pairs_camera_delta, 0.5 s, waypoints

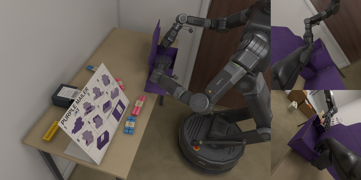R 220 -310 1589, -43 58 69, -30 63 -71, 34, tips 15 24 124, 21 75 125, 4 72 125, -13 73 121, -27 73 110. L 185 -117 1439, 13 29 95, -20 94 -26, 28, tips 50 -105 75, 27 -143 97, 4 -153 102, -17 -145 97, -40 -123 85. Base. Camera 1769, 1 -70 -71

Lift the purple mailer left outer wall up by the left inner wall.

R: position x=+29 y=+8 z=-60 rotation rx=-13.8 ry=+22.9 rz=+7.6 grip=+43 thumb thumb_x=+0 thumb_y=-23 thumb_z=+0 index index_x=+0 index_y=+19 index_z=+1 middle middle_x=+0 middle_y=+20 middle_z=+0 ring ring_x=+0 ring_y=+20 ring_z=+1 little little_x=+0 little_y=+21 little_z=-2 | L: position x=+31 y=+81 z=-89 rotation rx=+5.0 ry=-11.4 rz=-14.5 grip=+1 thumb thumb_x=+6 thumb_y=+1 thumb_z=+0 index index_x=+0 index_y=+0 index_z=+0 middle middle_x=+0 middle_y=+0 middle_z=+0 ring ring_x=+0 ring_y=+0 ring_z=+0 little little_x=+0 little_y=+0 little_z=+0 | base forward=+0 left=+0 turn_left=+0.0
